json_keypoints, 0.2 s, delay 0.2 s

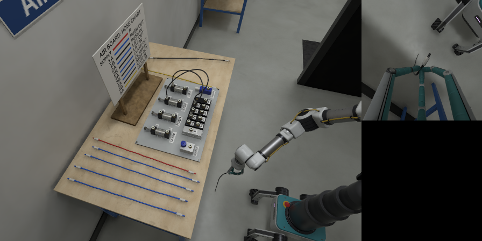R 486 -103 543, 0 0 -100, -25 97 0, 1, tips 0 -11 200, 3 4 200, -5 3 201. Base. Camera 659 445 1841, 17 -53 -83, -95 -30 -1
{"arm": {"points": [485.9, -102.7, 663.3, 488.5, -113.3, 543.3, 483.4, -92.9, 543.2], "thumb": [0.0, -10.6, 200.4], "index": [2.6, 4.1, 200.0], "middle": [-4.6, 2.9, 200.9]}, "base": [0.0, 0.0, 0.000]}

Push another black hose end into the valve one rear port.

{"arm": {"points": [485.0, -102.7, 681.6, 489.6, -121.2, 561.7, 480.5, -85.3, 561.5], "thumb": [0.0, 7.8, 193.7], "index": [-15.9, -9.2, 190.4], "middle": [15.8, -9.6, 190.3]}, "base": [0.0, 0.1, 0.000]}
